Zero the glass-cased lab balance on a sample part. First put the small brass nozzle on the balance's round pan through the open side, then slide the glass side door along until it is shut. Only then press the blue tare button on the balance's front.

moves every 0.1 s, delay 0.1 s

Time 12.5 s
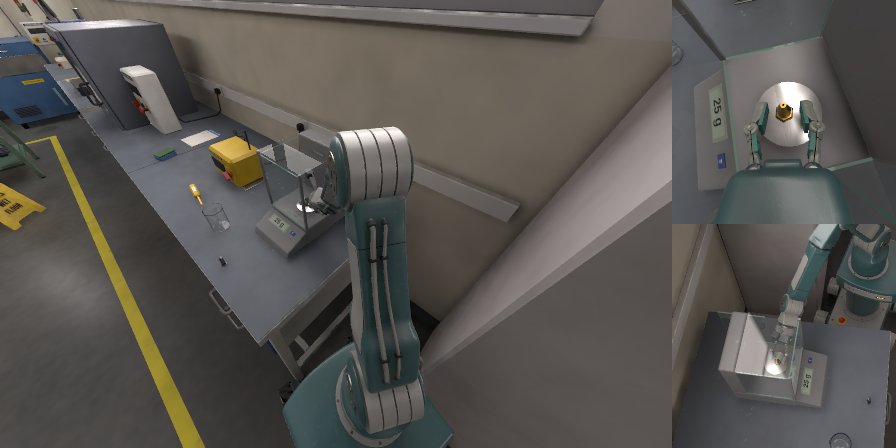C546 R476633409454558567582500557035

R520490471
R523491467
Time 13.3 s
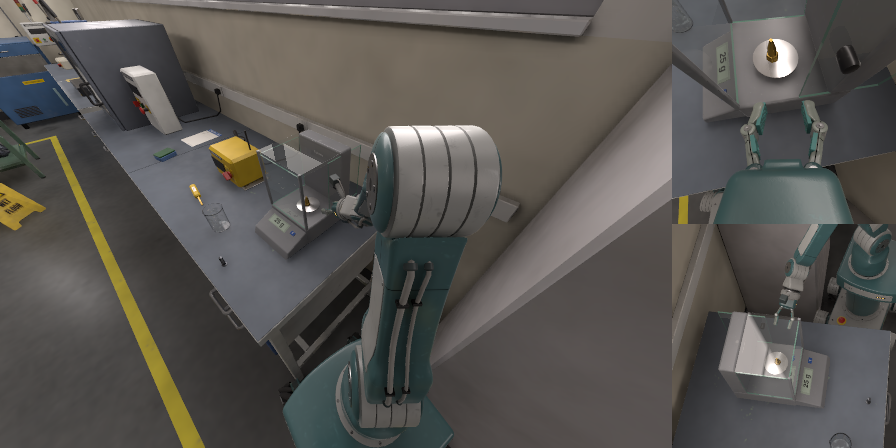C546 R494624388452556567577490564040

R526478520507492491500
R520483515506494494500
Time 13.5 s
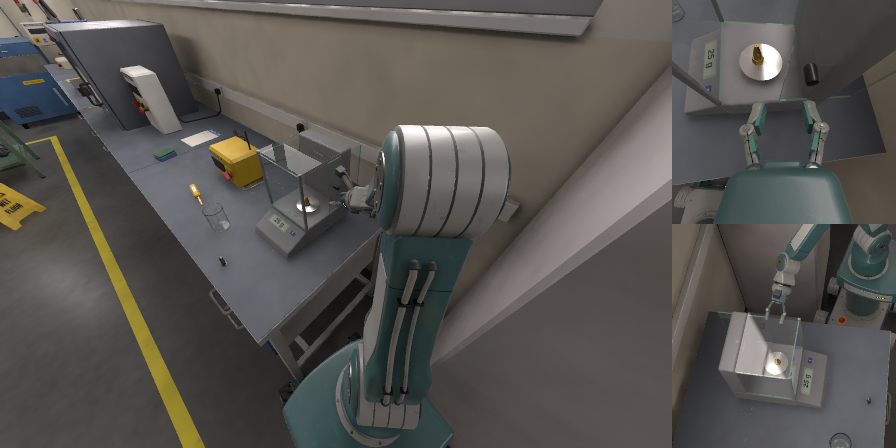C546 R500619393451556567571481568041

R513488510504496496500
R506493505502498498500
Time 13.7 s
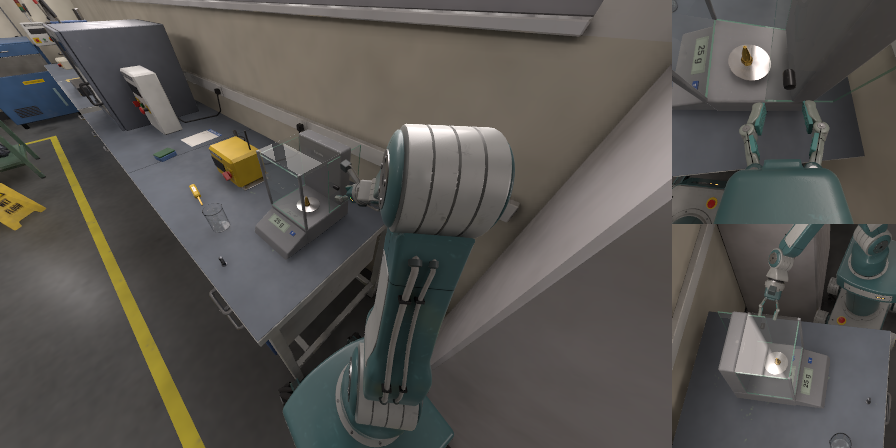C546 R503616396451555567567476570041

hold
hold
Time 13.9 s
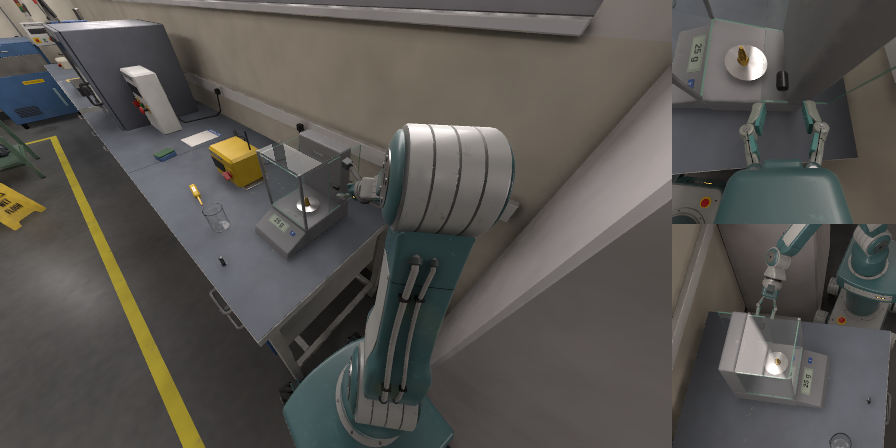C546 R504615397450555567566474570041

R494500507500500500495
R487501514500500500491
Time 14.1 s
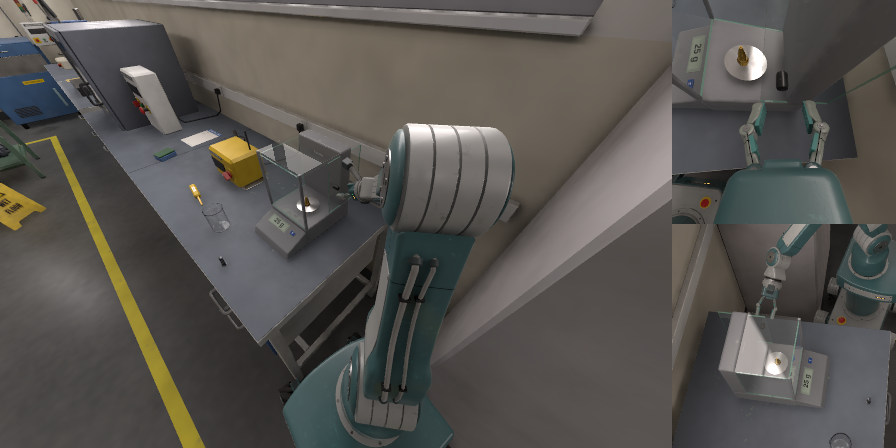C546 R504615397450555567566474570041

R486502514
R489500511
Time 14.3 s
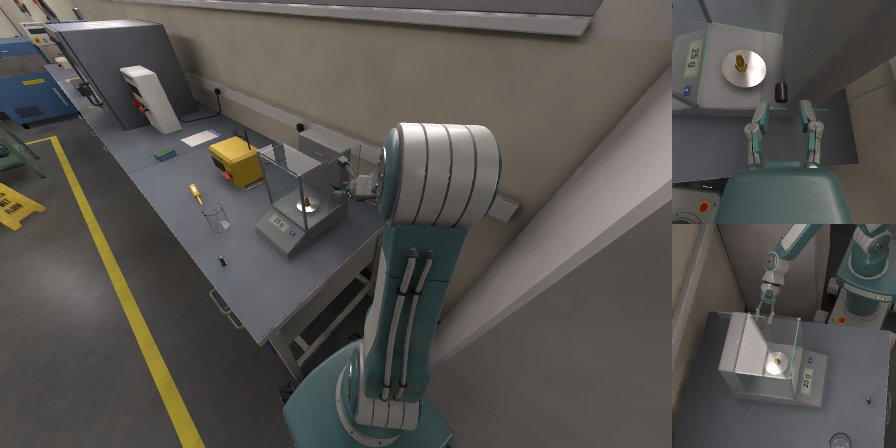C546 R501616401450555567566474570031

R495499506
R498499502
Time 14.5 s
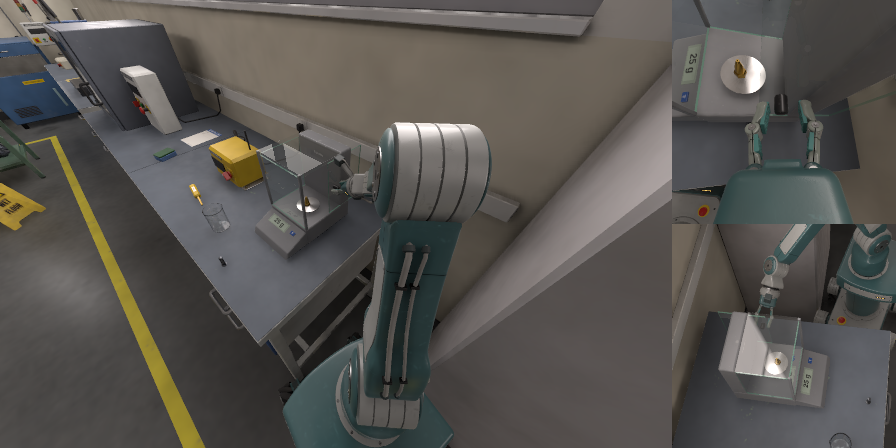C546 R499616403451555567566474570032

hold
R501498499500500500479
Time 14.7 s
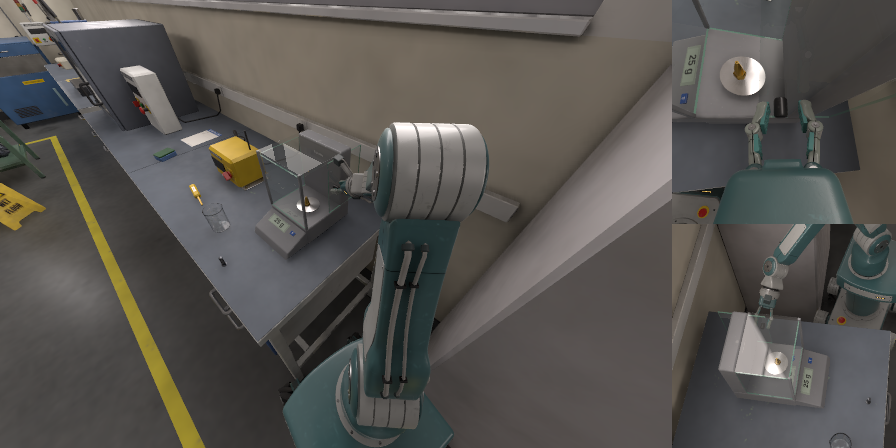C546 R498616403451555567566474570032

hold
hold
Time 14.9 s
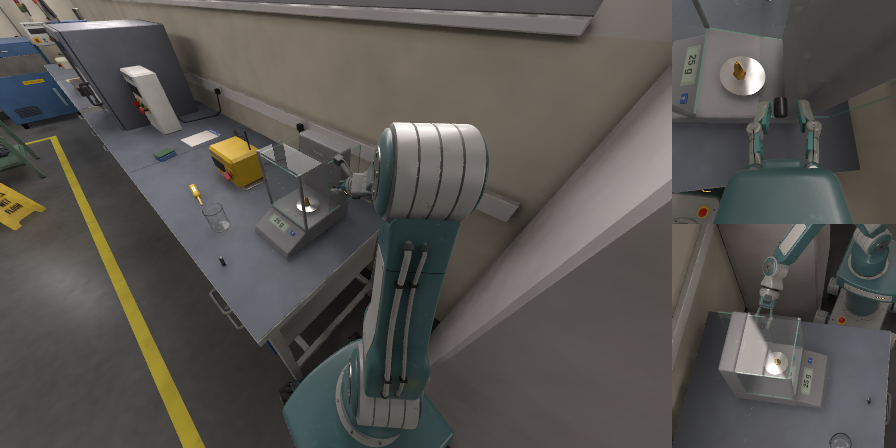C546 R499616403451556567566474570024

hold
hold
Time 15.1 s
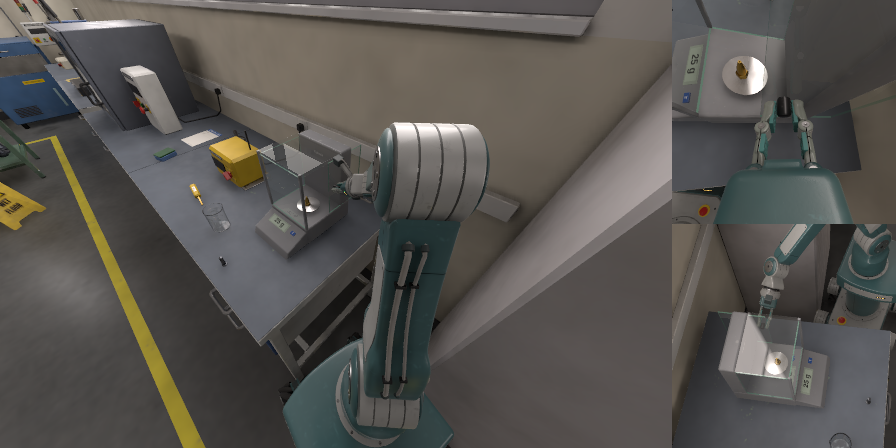C546 R498616403450556566566474571015

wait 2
R502498502501500500490
hold
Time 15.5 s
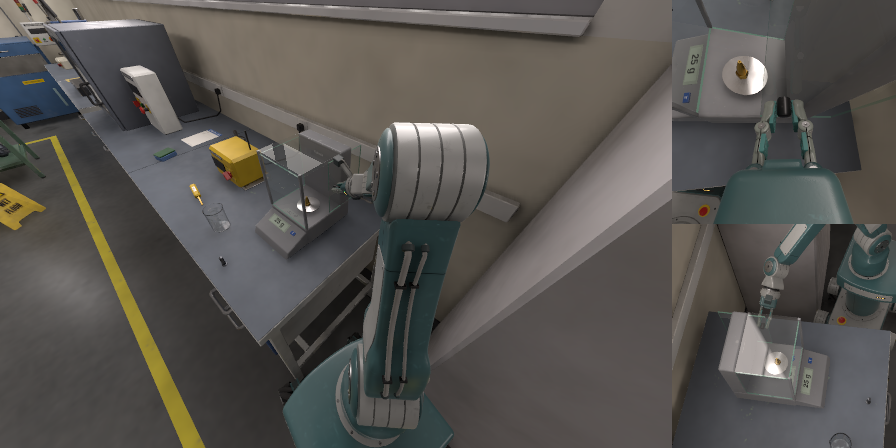C547 R502619406451556567566474570015

hold
hold
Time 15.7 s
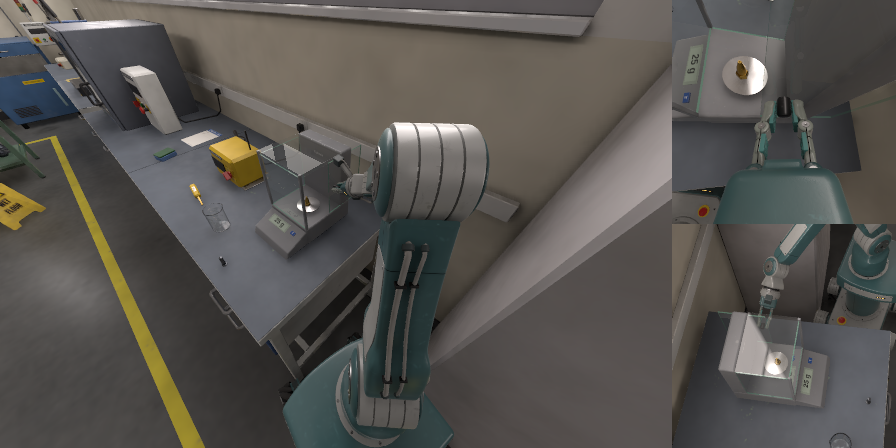C546 R507614407450556567566474571015

hold
R497498496
R492498490
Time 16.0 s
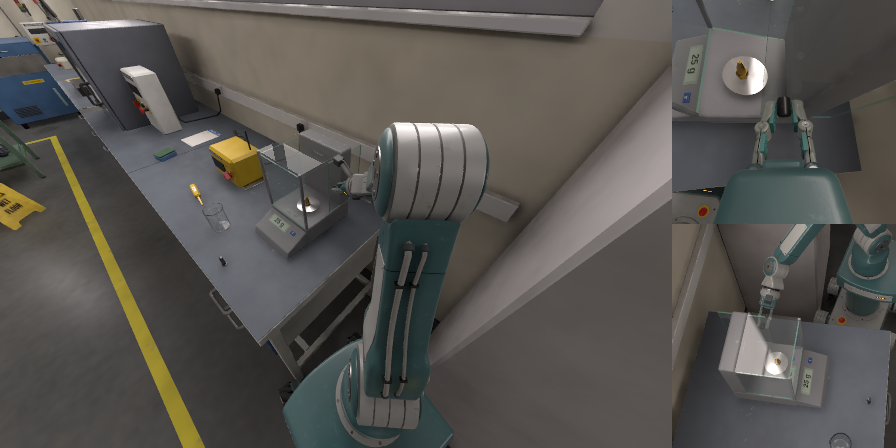C546 R507614407450556567566474570015

R483498481
R477498475
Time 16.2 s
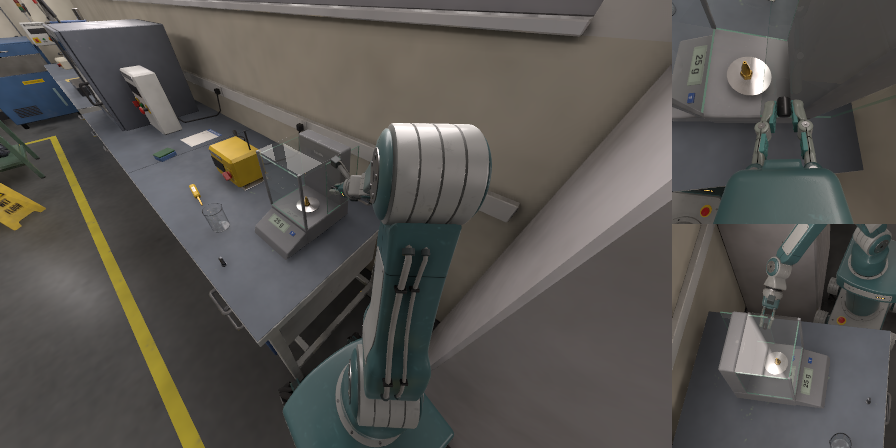C546 R495616399450556567566474571015

R474498472
R474498472
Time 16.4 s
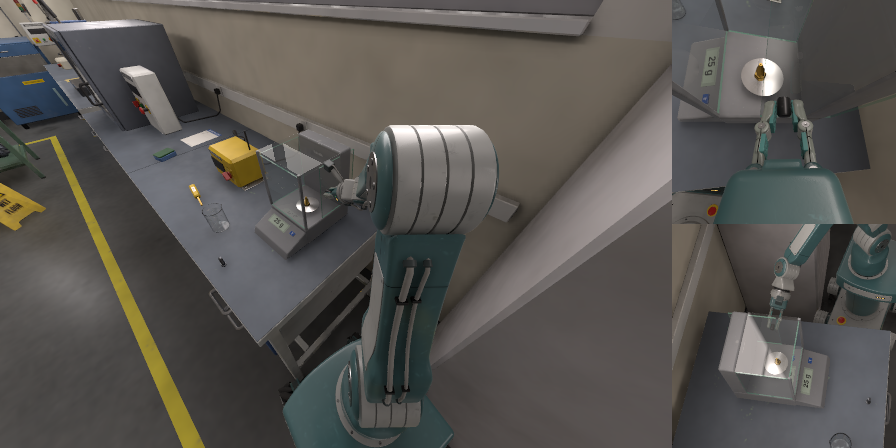C546 R489616393451556567566474570015

R476498475
R479498479
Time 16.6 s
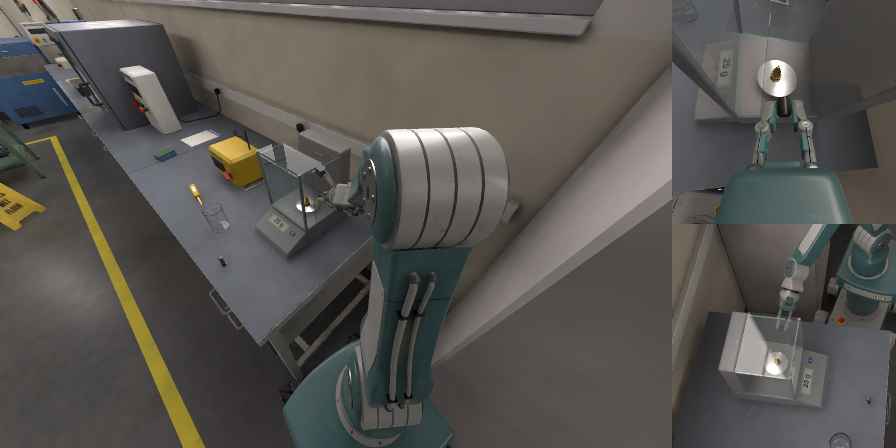C546 R484616387451556567566474570015

R484498484
R488498488
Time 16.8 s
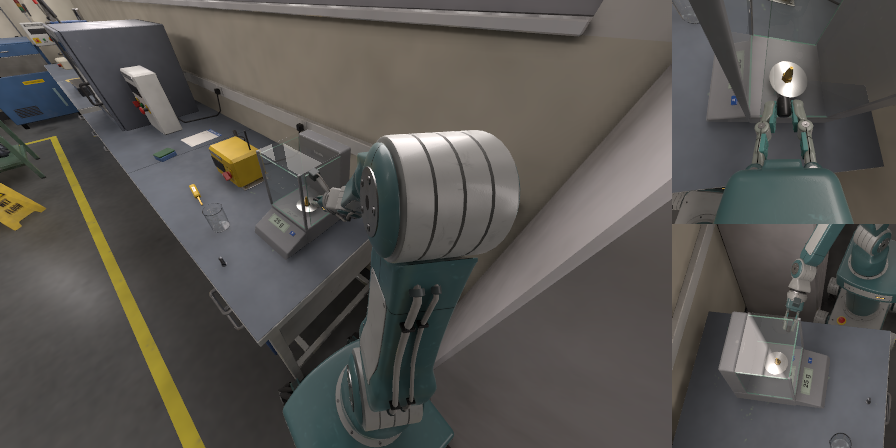C546 R481616384451556567566474570015

R492498493
R495497496
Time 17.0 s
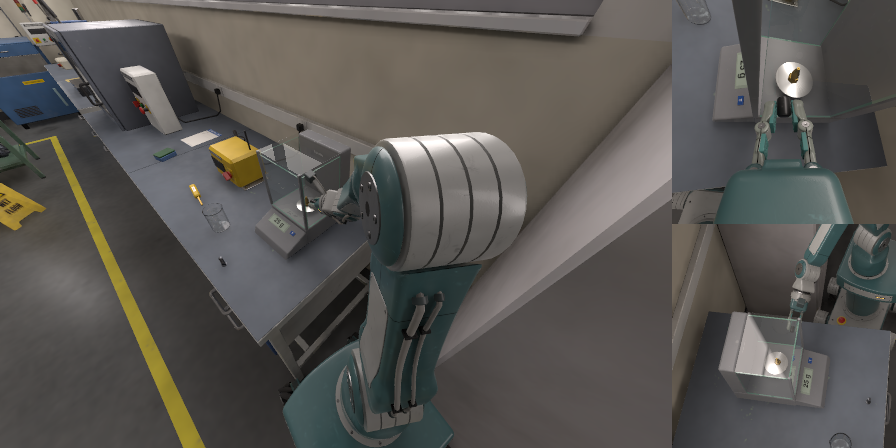C546 R480616382451556567566474570015

hold
hold
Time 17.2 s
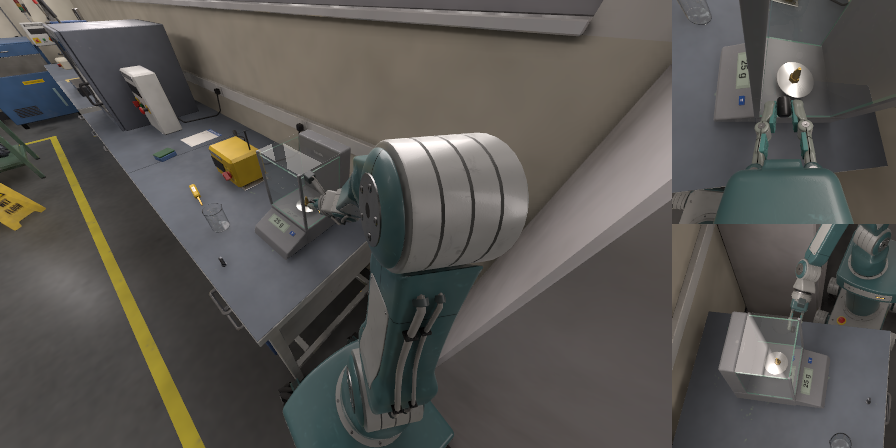C546 R480616382451556567566474570015

R500498499500500500500
hold
hold
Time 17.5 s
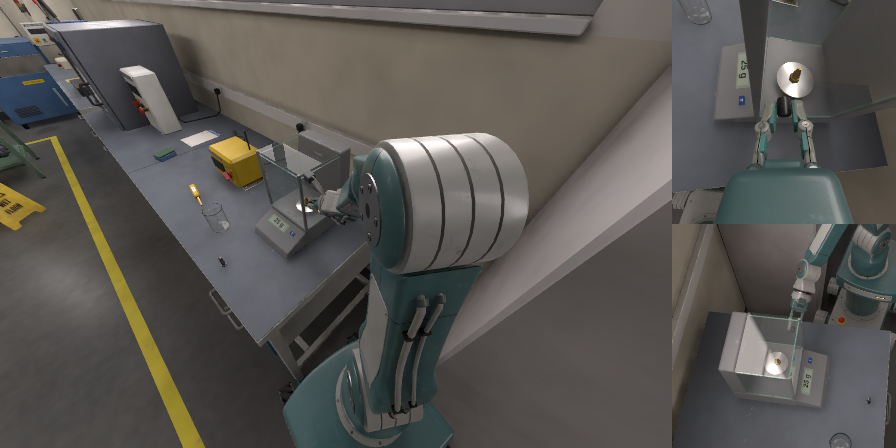C546 R479616382451556567566474570015

hold
R500498499
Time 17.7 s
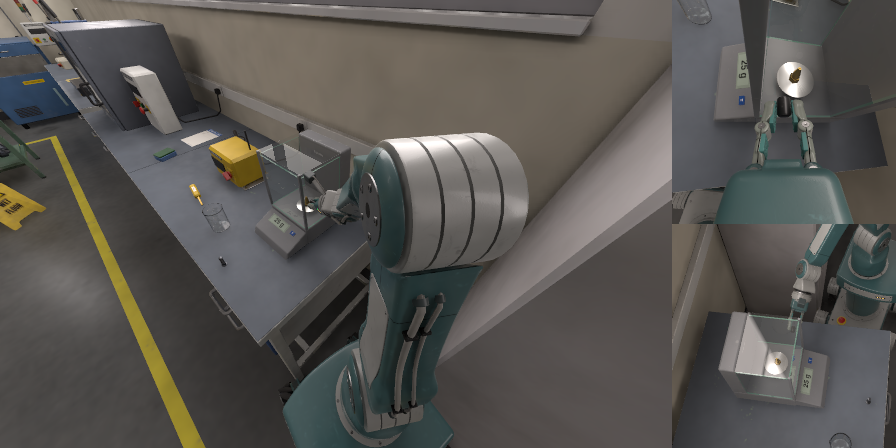C546 R480616382451556567566474570015

hold
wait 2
R500498499500500500516
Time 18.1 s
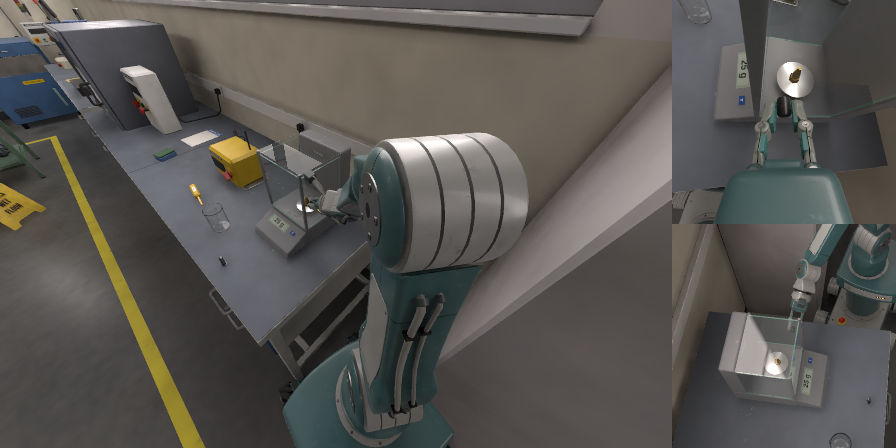C546 R480616382451556567566474570015

hold
hold
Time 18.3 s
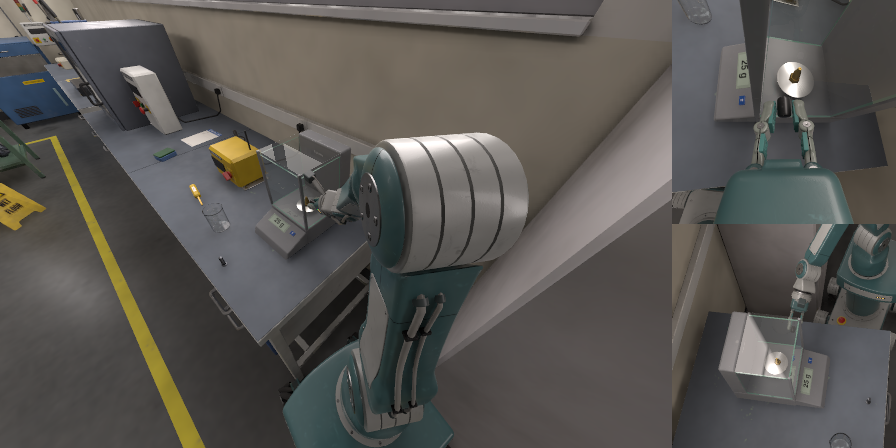C546 R480616382451556567566474570022

hold
R503499497
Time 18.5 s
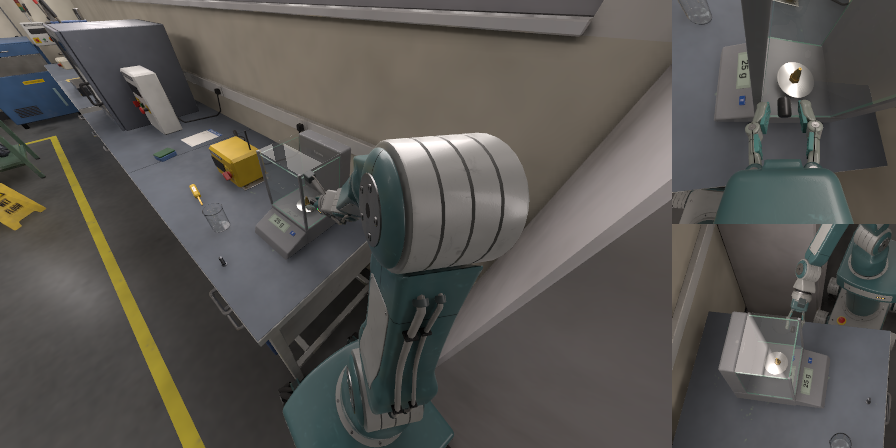C546 R480616382451556567566474570031

R509499489
R512500480500500500492
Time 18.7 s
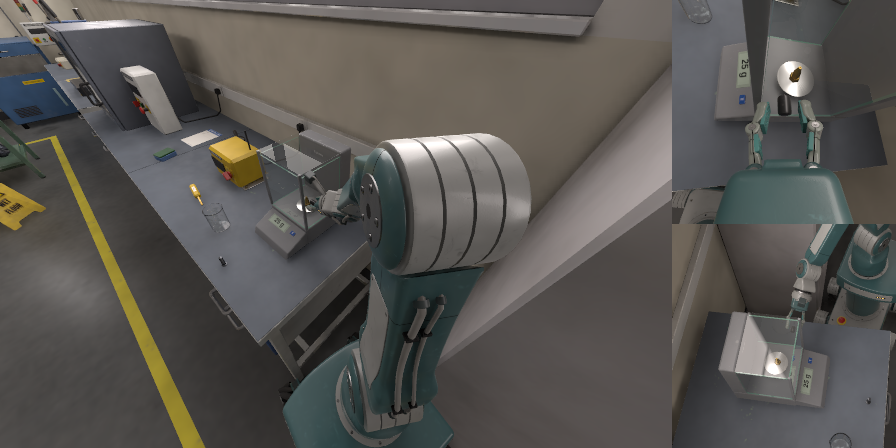C546 R481616381451556567566474570031

R505504475497502495500
R495509475494505490485
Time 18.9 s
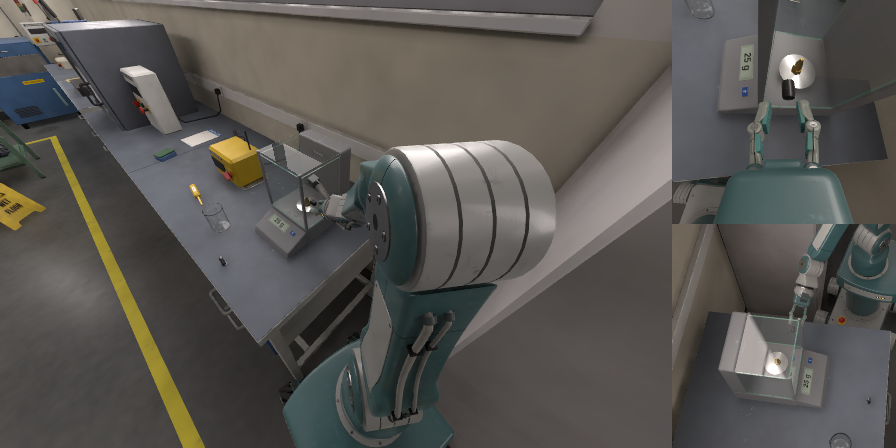C546 R483617375454559566566473570023

R485512477493506487500
R478514480493506485491
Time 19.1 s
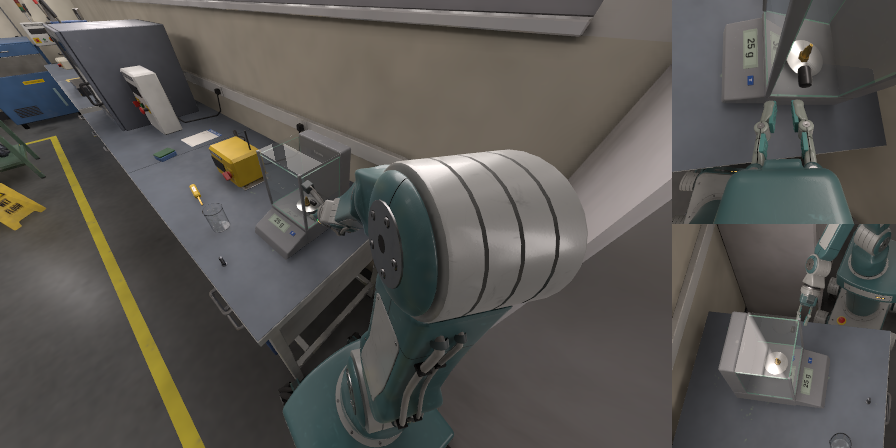C546 R481619371460564566567471569013

R474513486493505484500
R473513491492505484500
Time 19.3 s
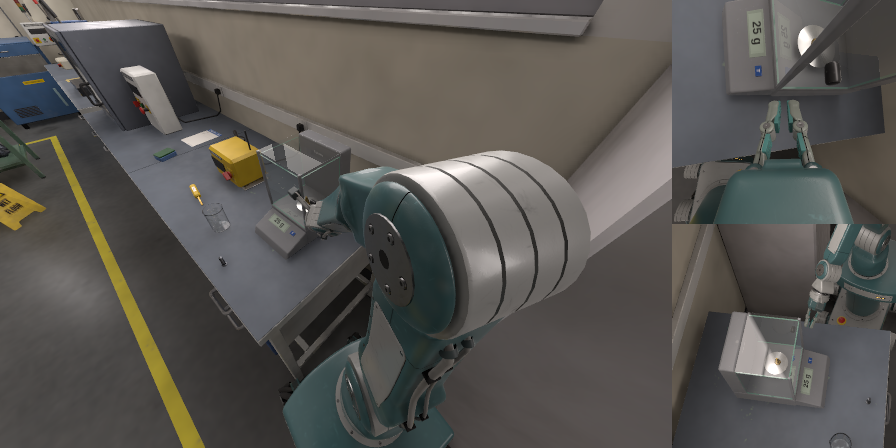C546 R474623367474574562565466568005

R472514499493506485500
R470515506494506485494
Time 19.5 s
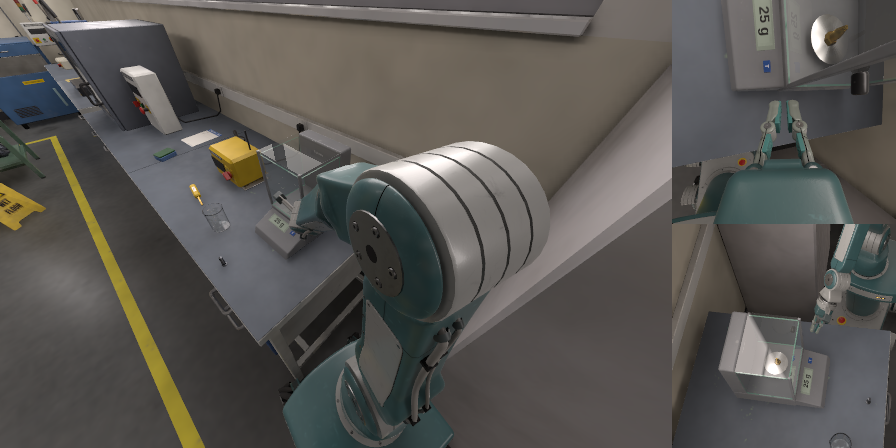C546 R470625366482578560564463567005

R470517513494505486500
R473520518495504489500
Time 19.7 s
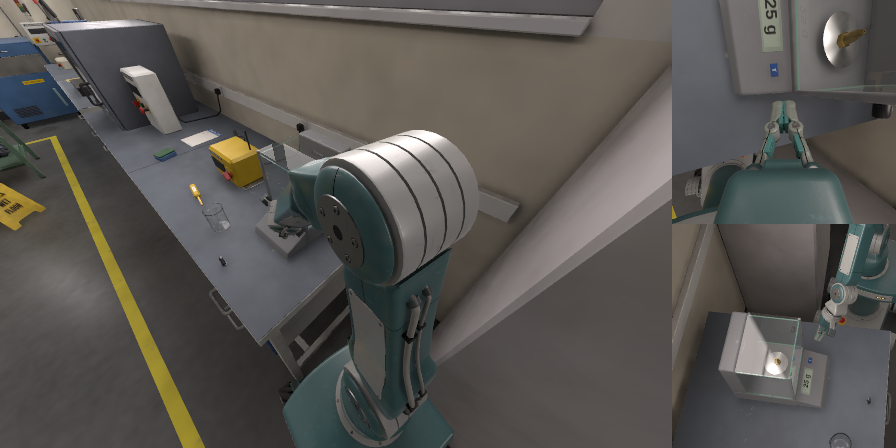C546 R461630369497583556562458566000

R480523521497503494500
R489524521
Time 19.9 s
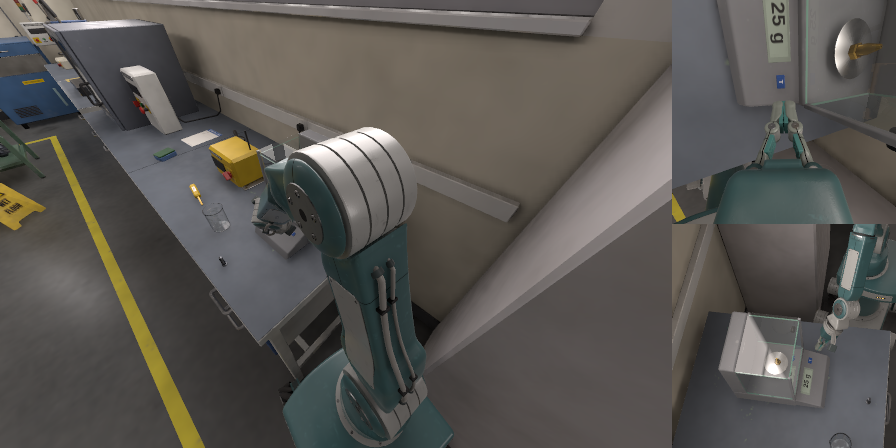C546 R460634376503584554562456565000

R496522517500500500500
R501518511
